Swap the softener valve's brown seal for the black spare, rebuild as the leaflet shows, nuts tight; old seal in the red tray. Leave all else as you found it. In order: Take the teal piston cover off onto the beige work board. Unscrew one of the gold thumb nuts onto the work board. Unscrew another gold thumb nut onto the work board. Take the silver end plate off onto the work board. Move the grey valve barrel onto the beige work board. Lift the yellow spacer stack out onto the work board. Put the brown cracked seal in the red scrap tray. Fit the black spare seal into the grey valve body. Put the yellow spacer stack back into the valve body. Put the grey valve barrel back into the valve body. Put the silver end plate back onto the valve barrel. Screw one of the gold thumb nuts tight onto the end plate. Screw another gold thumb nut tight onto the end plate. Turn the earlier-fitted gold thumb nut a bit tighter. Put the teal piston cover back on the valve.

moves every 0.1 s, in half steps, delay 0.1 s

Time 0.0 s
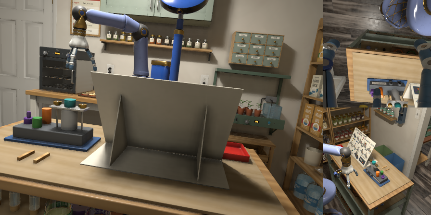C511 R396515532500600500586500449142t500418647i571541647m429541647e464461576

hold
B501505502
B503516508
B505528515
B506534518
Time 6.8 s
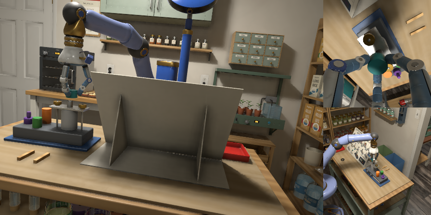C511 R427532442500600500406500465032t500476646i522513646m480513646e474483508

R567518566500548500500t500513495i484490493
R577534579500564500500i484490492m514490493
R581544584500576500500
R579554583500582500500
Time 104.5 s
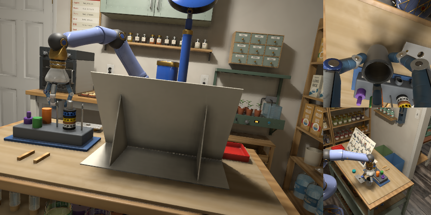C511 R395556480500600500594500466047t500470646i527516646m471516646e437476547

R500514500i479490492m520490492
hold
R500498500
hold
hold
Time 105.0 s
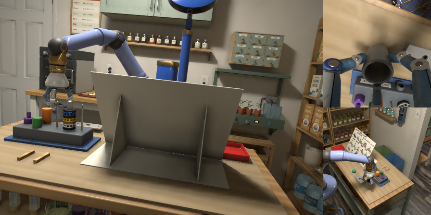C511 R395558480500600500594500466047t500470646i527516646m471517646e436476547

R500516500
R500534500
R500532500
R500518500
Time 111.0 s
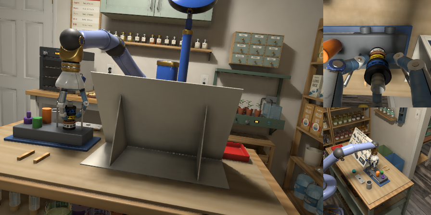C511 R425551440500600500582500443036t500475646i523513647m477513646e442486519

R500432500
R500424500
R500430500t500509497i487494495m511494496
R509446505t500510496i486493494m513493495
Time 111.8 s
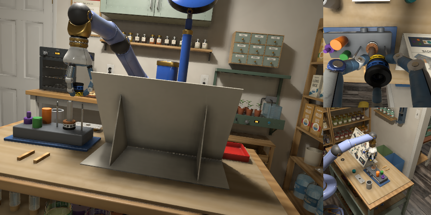C511 R434532443500600499582500442036t500475646i523513647m476513647e449480523

R598530538t500508497i488494495m512494495
R604536541500502498500t500510496i486493494m513493494
R602542542m514493494
R600548538
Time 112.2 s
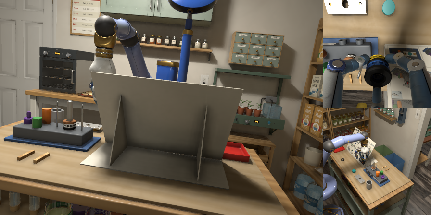C511 R455540452500600499581500441036t500476646i523513647m477513646e458471533

R595558536502502500500e529482523
R585568534
R572580529500502498500
R555582519
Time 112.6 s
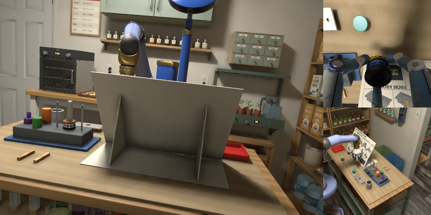C511 R471553458499600500580501440036t500476646i523513647m477513646e463468536

R536578514
R519568508
R509556505
R504538501
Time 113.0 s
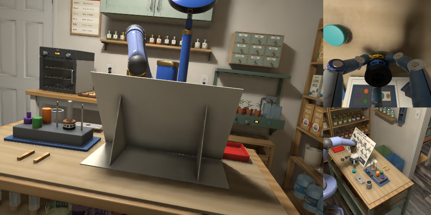C511 R478570461500600500580500440036t500476646i523513647m477513646e463470532

R502524500
R500514500
R498510500t500506498i489495496m509496497
R498506500
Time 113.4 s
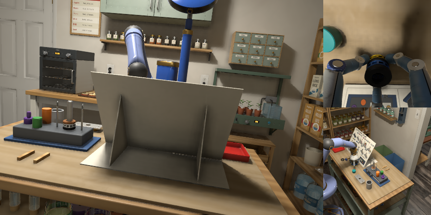C511 R478574461500600500580500440036t500476646i523513647m477513646e462471530

hold
R500502500t500508497i488494495m511495495
Rt500509497i487494495m513494495
Rt500510496i485493494m514493494
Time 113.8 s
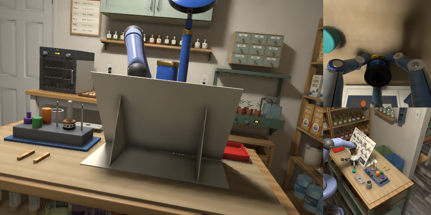C511 R478574461500600500580499440036t500475646i523513646m477513646e462471530

Rt500505498i493497497m507496497
Rt500499500i500500501m500500501
Ri501501500m499501500
Rt500499500i502501500m499501500
Rt500498500i502501500m498501500
Rt500497500i503502500m497502500
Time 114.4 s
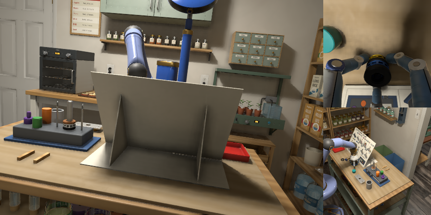C511 R478574461500600499580499440039t500473646i524514646m475514646e462471530

Rt500492500i506504500m494504500
Rt500491500i507504500m493504500
Rt500492500i507504500m494504500
Ri505503501m495503500
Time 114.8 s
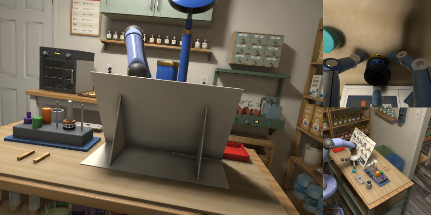C511 R478574461500600500580500440052t500465646i529517646m470517646e462471530

R500484500t500499500i502501501m499501501
R500450500t500504499i496498499m505497499
R496418499t500509498i489494497m512493497
R490398497t500512497i485492495m515491495
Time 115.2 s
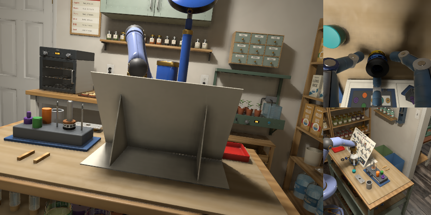C511 R478567461500600499580500440052t500465646i529517646m470517646e463470532

R475394491t500499501i501500501m499500501
R453398482i507504503m493504503
R432414472502498500500
R413430465
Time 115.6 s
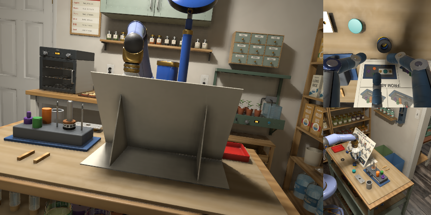C511 R469544457500600499580499441049t500467646i528516646m472516646e464467537

R400448460
R390464457500498500500
R388478458e444540455
R390486457e443548451
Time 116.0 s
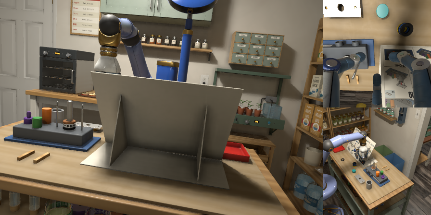C511 R450536450501600500581499442051t500466646i529517647m471517647e457471532

R398494460500500502500
R411502465
R430510473500498502500
R449522480
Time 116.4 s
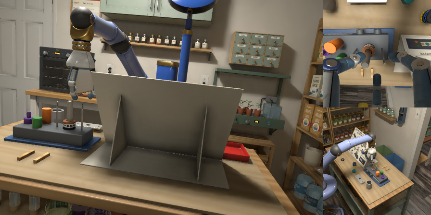C511 R431535442501600500582499442051t500466646i529517647m471517647e447481522

R468538488
R487556494
R496568499
R500572500
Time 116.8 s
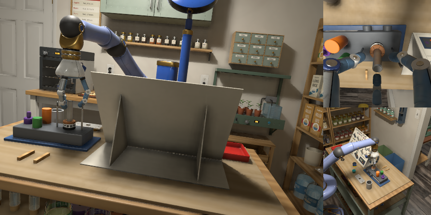C511 R425544439500600500582500443051t500466646i529517647m471517647e444486518

R500566500
R500550500
R500532500
hold
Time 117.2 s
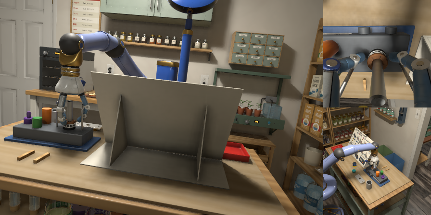C511 R425557439500600500582500443051t500466646i529517647m471517647e442487518

hold
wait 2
Rt500502500i497498500m503499500
Rt500504500i496497500m505498500
Rt500504500i496497500
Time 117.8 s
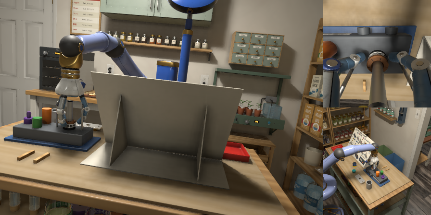C511 R425558439500600500582500443049t500467646i528516647m472516647e442487519

Rt500504500i495497500m504497500
Rt500504500i495498500m504497500
Rt500504500i499500500m504497500
Rt500501500i498499499m501499499
Rt500503499i493496498m505497498
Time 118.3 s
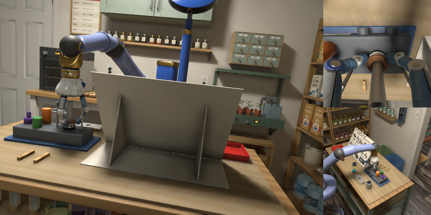C511 R425557439500600500582500443040t500472647i525514647m477513647e442487519

Rt500505498i489494496m509495496
Ri490494496
Rt500505498m508496497
R500492502
R500482502
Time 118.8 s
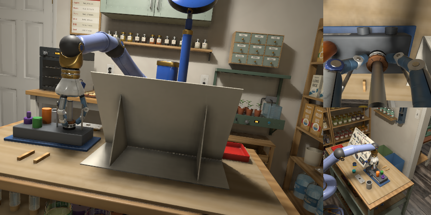C511 R425558439500600500582500443038t500473646i524513647m477513646e442487519

R500466500
R500452500
R500430500
R500414502
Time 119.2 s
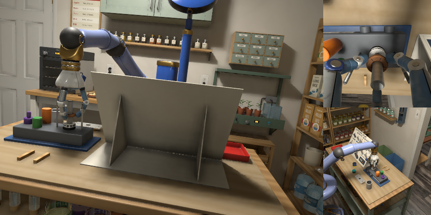C511 R425549439500600500582500443038t500473646i524513647m477513646e443486519

R500418500
R502430502t500507498i490494496m510495496
R518452502i489493496m511495496
R541470503t500508497i488493495
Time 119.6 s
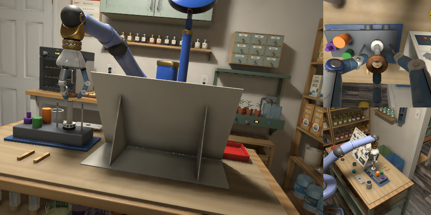C511 R426532440500600500582500443037t500473646i523513647m477513646e446485517

R571484505t500507498i490494496m509496497
R594494508t500505498i492496497m507497497
R612504512e534464530
R620510511500502500500t500506498i490495496m509496497e536466526
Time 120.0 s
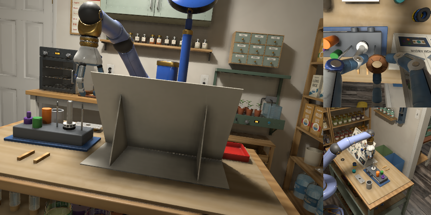C511 R442531441500600500582500443038t500473646i524513647m477513646e451480520

R624512510t500507498i489494496m510495497e539472519
R626512510t500508497i488493495m511495496
R624514511500500498500
R622514511
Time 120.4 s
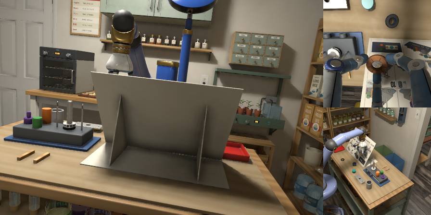C511 R468533443499600500581501442037t500473646i523513647m478513646e460474524

R625516512500502498500
R624516510
R622514511
R624514510
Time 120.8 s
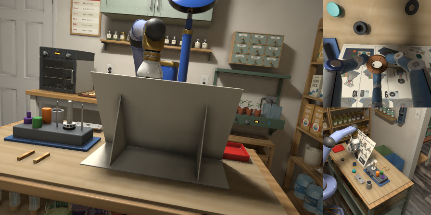C511 R494537446499600500581500441037t500473646i523513647m478513646e468472524

R624516510500502498500t500507498i489494496m510495496
R624516510t500508498i488493496m511494496
R622516511i488493495
R625516512t500508497
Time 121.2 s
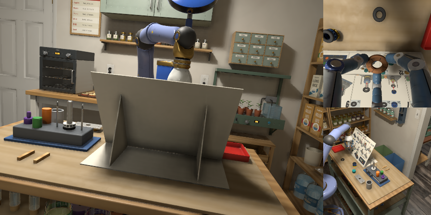C511 R521540448500600500580500440037t500473646i523513647m478513646e477474519

R622516511m511495496
R622516511500502498500
R622518511
R620522511
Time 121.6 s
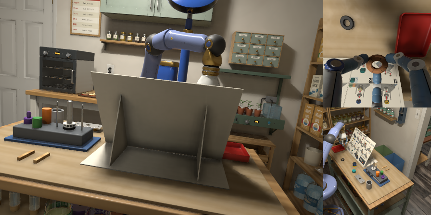C511 R547544451500600501580501439037t500473646i523513647m478513646e490480512

R606526509498500500500e565544474
R588530509
R565532506
R541532503
